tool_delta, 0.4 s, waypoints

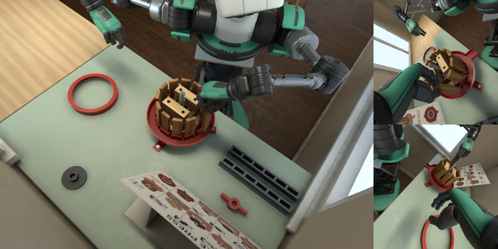R -223 703 749, 0 100 0, 77 0 -64, 21, tips 15 28 124, 23 64 125, 6 65 126, -10 40 66, -22 39 60. L 110 678 447, -13 98 -17, 78 0 -62, 7, tips 15 -35 124, 23 -58 125, 6 -57 125, -10 -43 56, -22 -42 51. Base. Camera 895, 5 87 49, 100 -6 0

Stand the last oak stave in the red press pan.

R501501499500500500501t500500500i500500500r500500500l500500500 L499486499501500502493t501485495i499508497m500507497r500500500l500500500 B500500500
